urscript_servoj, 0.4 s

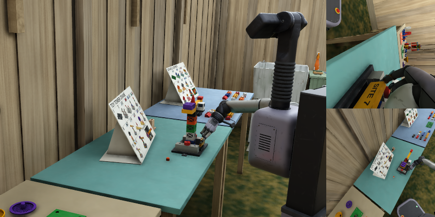R joints 83 57 84 62 -37 -73 -134, 559 -255 55, 44 26 -86, -43 90 5, 35, tips 12 9 104, 13 76 106, 5 38 53, -8 36 47. Torso joints 658. Base. Camera -526 1132 651, 68 -69 -25, -70 -71 4
servoj([1.4562, 0.9946, 1.4652, 1.0778, -0.6452, -1.2783, -2.3385])
rq_move(143)
set_thumb([0.012, 0.009, 0.104])
set_index([0.013, 0.076, 0.106])
set_middle([0.005, 0.038, 0.053])
set_ring([-0.008, 0.036, 0.047])
set_torso([0.658])
set_base([0.000, 0.000, 0.0000])

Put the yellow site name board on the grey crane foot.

servoj([1.4373, 0.9946, 1.4663, 1.0777, -0.6331, -1.2588, -2.3561])
rq_move(192)
set_thumb([0.014, 0.024, 0.103])
set_index([0.014, 0.059, 0.105])
set_ring([-0.008, 0.035, 0.047])
